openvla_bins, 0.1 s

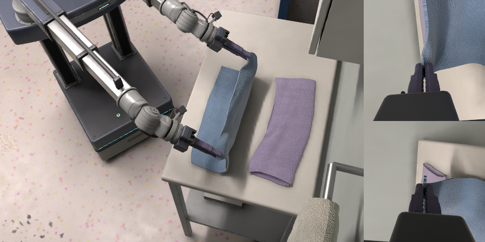R 107 100 1269, 86 44 25, -41 31 86, 3. L 224 -227 1443, 86 44 25, -41 32 86, 3. Camera 2105, -9 -50 -86

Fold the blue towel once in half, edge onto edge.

128 128 129 128 128 128 0 128 128 129 128 128 128 0
